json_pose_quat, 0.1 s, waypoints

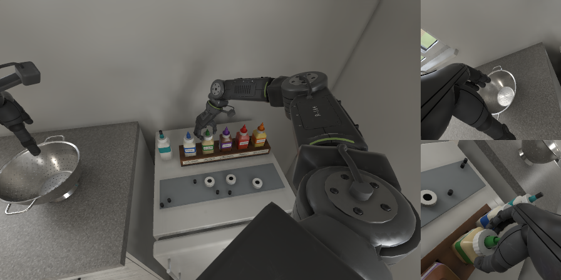R 527 -409 136, -6 -17 -98, 36 91 -18, 43, tips 12 11 105, 20 66 105, 5 67 105, -9 34 55, -18 33 49. L 510 31 448, 0 0 -100, -100 0 0, 81, tips 13 10 103, 18 -89 104, 3 -90 105, -11 -90 102, -24 -88 86. Base. Head -42 47. Camera 114 -55 689, 51 -45 -73, -67 -75 0
{"right": {"position": [0.527, -0.409, 0.136], "rotation": [0.016, -0.187, -0.978, 0.089], "gripper": 0.043, "thumb": [0.012, 0.011, 0.105], "index": [0.020, 0.066, 0.105], "middle": [0.005, 0.067, 0.105], "ring": [-0.009, 0.034, 0.055], "little": [-0.018, 0.033, 0.049]}, "left": {"position": [0.510, 0.031, 0.448], "rotation": [0.000, -0.708, 0.707, 0.001], "gripper": 0.081, "thumb": [0.013, 0.010, 0.103], "index": [0.018, -0.089, 0.104], "middle": [0.003, -0.090, 0.105], "ring": [-0.011, -0.090, 0.102], "little": [-0.024, -0.088, 0.086]}, "base": [0.000, 0.000, 0.000], "head": [-0.728, 0.819]}

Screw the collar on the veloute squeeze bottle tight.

{"right": {"position": [0.527, -0.408, 0.135], "rotation": [-0.001, 0.019, -0.996, 0.086], "thumb": [0.011, 0.011, 0.105], "index": [0.020, 0.067, 0.105], "middle": [0.004, 0.068, 0.106], "ring": [-0.009, 0.034, 0.056], "little": [-0.018, 0.033, 0.050]}, "left": {"position": [0.511, 0.032, 0.447]}, "base": [0.001, 0.000, 0.000], "head": [-0.726, 0.818]}
